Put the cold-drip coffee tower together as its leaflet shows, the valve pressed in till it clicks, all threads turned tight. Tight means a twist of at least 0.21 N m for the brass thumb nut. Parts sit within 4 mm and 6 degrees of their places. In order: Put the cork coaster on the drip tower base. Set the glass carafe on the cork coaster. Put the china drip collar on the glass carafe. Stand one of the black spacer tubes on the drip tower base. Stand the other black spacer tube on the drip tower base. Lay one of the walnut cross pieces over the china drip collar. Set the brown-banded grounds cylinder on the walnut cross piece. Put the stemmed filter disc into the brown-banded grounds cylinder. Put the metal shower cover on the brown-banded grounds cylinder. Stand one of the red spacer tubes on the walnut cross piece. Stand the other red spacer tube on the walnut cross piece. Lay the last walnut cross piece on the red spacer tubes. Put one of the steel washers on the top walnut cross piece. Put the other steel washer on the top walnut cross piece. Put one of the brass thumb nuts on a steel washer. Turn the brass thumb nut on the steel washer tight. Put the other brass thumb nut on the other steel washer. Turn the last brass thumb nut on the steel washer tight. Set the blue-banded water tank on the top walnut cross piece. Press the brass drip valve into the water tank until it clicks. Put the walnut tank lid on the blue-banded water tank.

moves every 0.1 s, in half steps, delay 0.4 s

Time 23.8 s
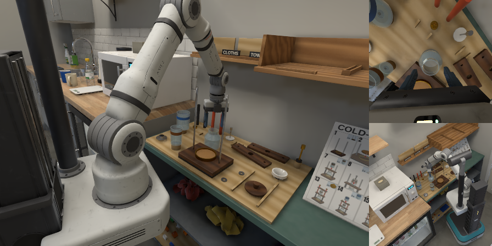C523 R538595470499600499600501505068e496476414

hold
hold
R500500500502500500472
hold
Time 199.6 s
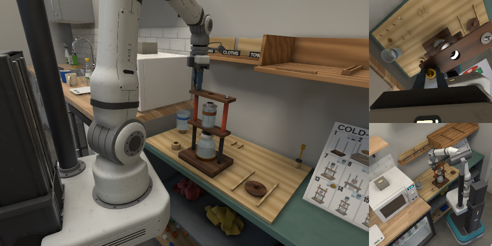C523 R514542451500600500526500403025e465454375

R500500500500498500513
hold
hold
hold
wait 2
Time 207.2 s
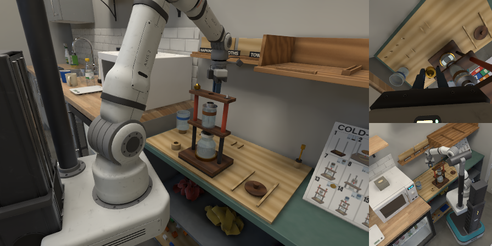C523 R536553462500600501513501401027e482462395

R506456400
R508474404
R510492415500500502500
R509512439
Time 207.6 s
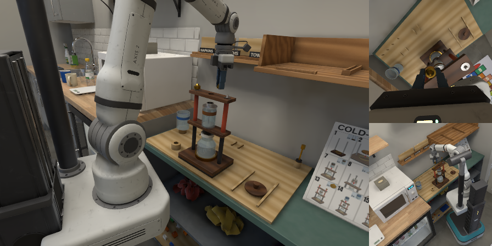C523 R537537442500600501514500401027e473455378

R509524461
R504520482
hold
hold
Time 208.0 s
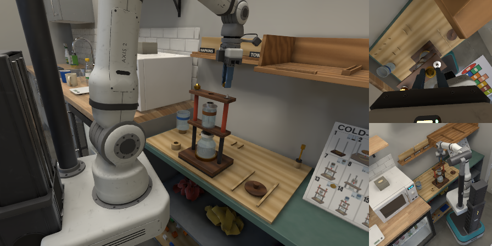C523 R538534427500600501514501401027e468454371

hold
hold
hold
hold
R500502500
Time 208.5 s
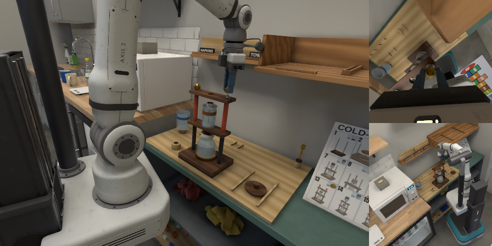C523 R539537423499600500514500401027e467454369

R500506500
R500508500498500498500
R500510500
R498510500
R498512500
R500508500
R500504500
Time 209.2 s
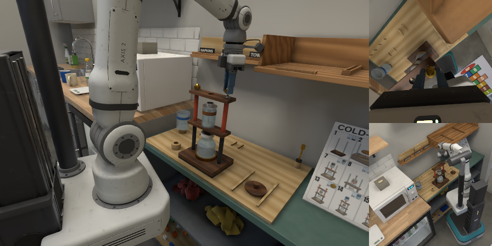C523 R539539423500600500514500401027e467454370

R500500500
hold
hold
hold
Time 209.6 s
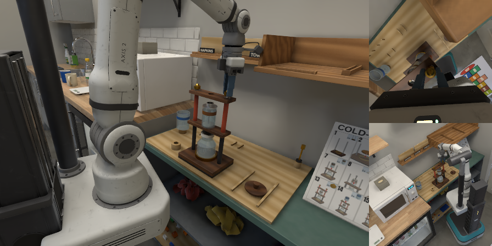C523 R539540423501600500514500401027e467454370

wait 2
R500500500502542500500
R500500500502584500500
R500500500502606500500
R500500500502608500500
R500500500502608500500
R498500500500608498500
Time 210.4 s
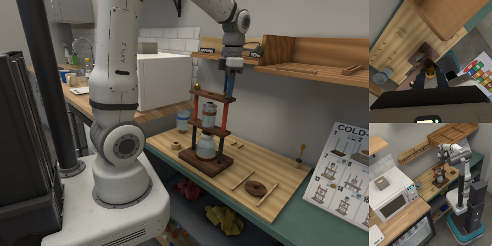C523 R539540423500600500496500400027e467454370

R498500500500608498500
R498500500502608498500
R498500500502608498500
R498500500500608498500
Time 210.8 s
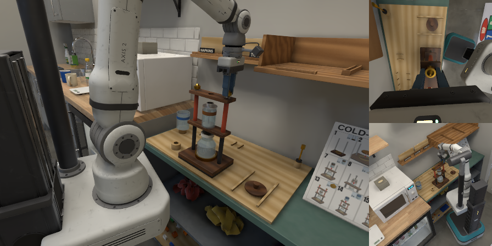C523 R539541423500600500423500436027e468454370

R498500502500608498500
R498500502500602498510
R498500502500568498500
hold
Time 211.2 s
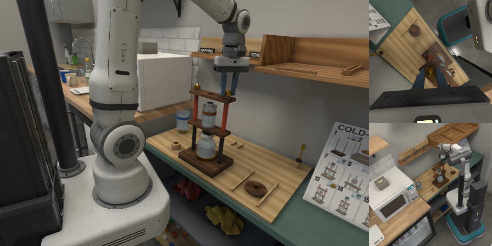C523 R539541423501600500400501496027e467454370

hold
R500498498500492500500
R500498500500458500500
R500500500500418500500
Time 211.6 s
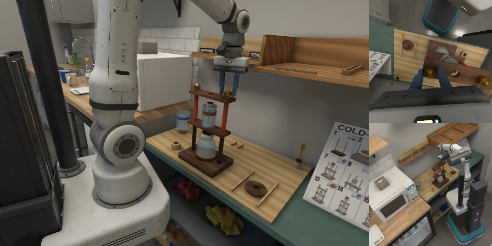C523 R539541424501600500414501552037e467454370

R500500500500396500500
R500500498498390502500
R500500498498390502500
R500500500500390502500
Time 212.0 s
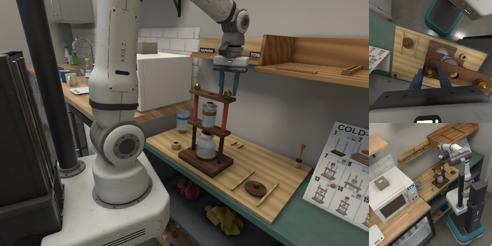C523 R539540424501600500407501536037e467454370

R500500500500390500500
R500498500500390500500
R500500500500390500500
R500500500500390502500
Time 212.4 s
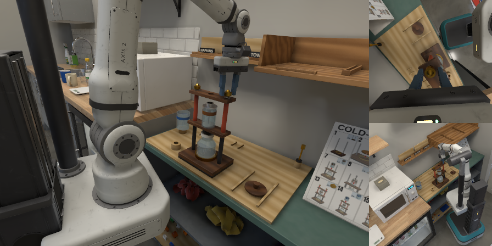C523 R539541423501600500408501462037e467454370

R500500500498390502500
R500498500498390500500
R500500500500390500500
R500500500500390500500
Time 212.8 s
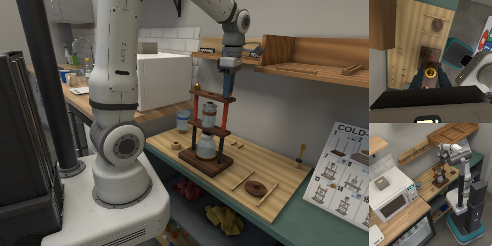C523 R539541423500600500469501405037e467454370

R500500500500390500500
R500500500498390500500
R500500500498392502500
R500500500498390502500
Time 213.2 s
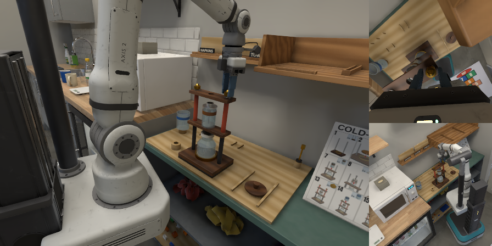C523 R539541423500600500534500406037e468454370

R500500500500390500500
R498500498500390500500
R500498498500390500500
R502500500498390500500
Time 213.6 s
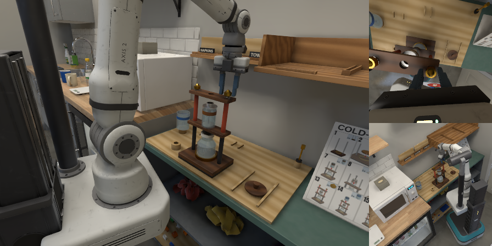C523 R539541424500600499589500455037e468454370

R502500500498390500500
R498500500500390500500
R498498500500390502500
R500500500500398502500
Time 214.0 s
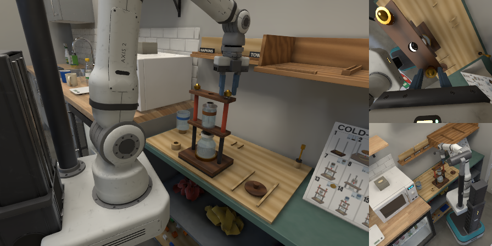C523 R539540423500600499596500530037e468454370

R502500500498432500500
hold
hold
R498500500502500500485
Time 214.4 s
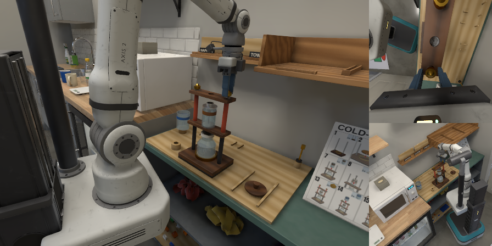C523 R539540423500600499549501587037e467454370

hold
hold
hold
hold
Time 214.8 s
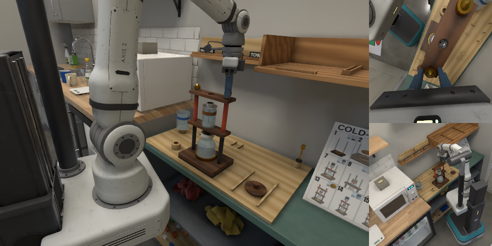C523 R539541423501600499530501595037e468454370

hold
R500498500500508500500
R500498500500544500500
R500500500500582500500
R500500500500604500500
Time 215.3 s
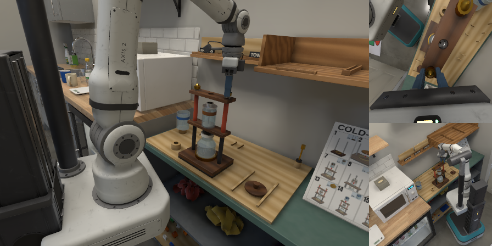C523 R539541423501600499530500595026e467454370

R500500500500608500500
R500500500500610500500
R500500500500610498500
R500500500500610498500
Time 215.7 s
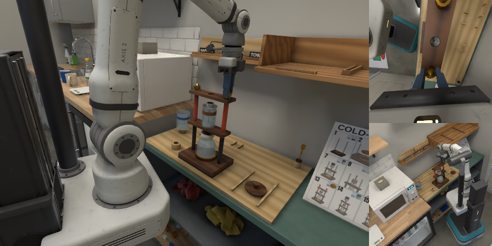C523 R539541423501600499562500578026e468454370

R498500500500610500500
R498498500502610500500
R498498500502610500500
R498498500502610500500
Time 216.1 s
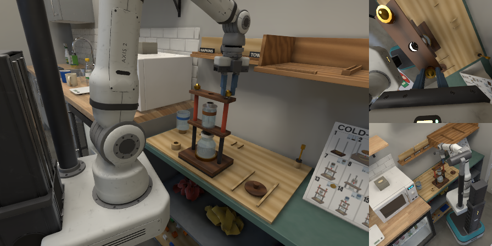C523 R539541423500600499599500514026e468454370

R498498500500610500500
R498500500500610500500
R498500502502610498500
R498500502502610498500
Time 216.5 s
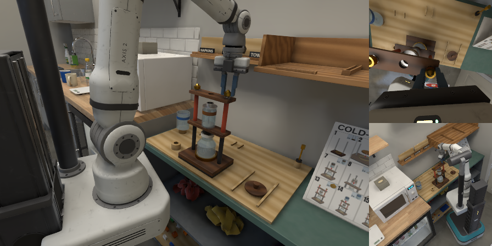C523 R539541423500600499576500435026e468454370

R498500502502610500500
R498500502502610500500
R498498502502612500500
R498498502502610500500
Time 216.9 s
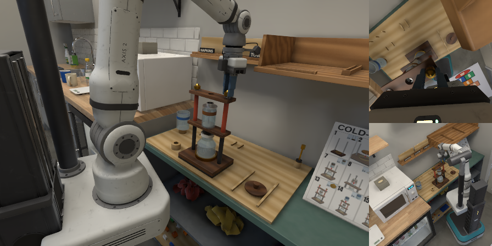C523 R539541423500600500519500402026e468454370

R498500502502610500500
R498500502502610498500
R498500504502610498500
R498500504502610498500
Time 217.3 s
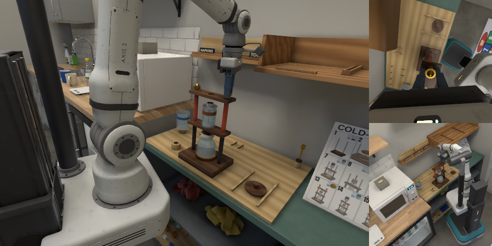C523 R539541423500600500446500416026e468454370

R498498504502610498500
R500498502502610498500
R500498502502604498510
R500498502500568500500
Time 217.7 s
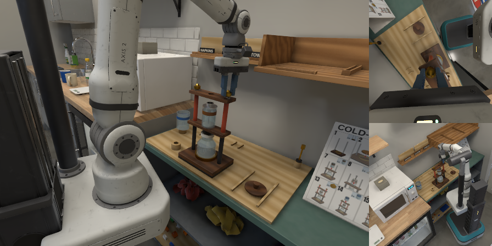C523 R539541423501600500403501476026e467454370

R500498502500528500500
hold
hold
R500500500
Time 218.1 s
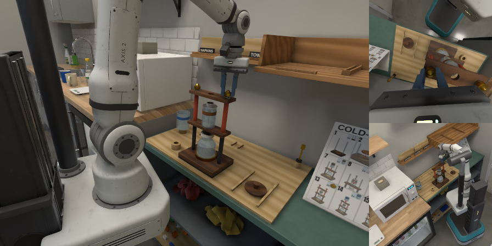C523 R539541423501600500412501547026e467454370

hold
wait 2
R500500500500458500500
R500500500500416500500
R500500500500392500500
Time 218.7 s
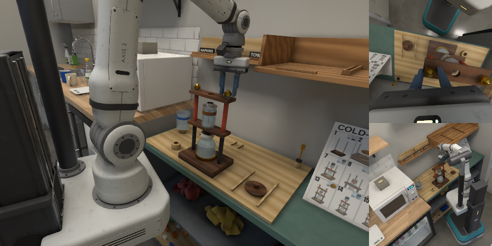C523 R539541424501600499414501551036e468454370

R500500500500390500500
R500500500500390500500
R498498500498390502500
R498498500498390502500
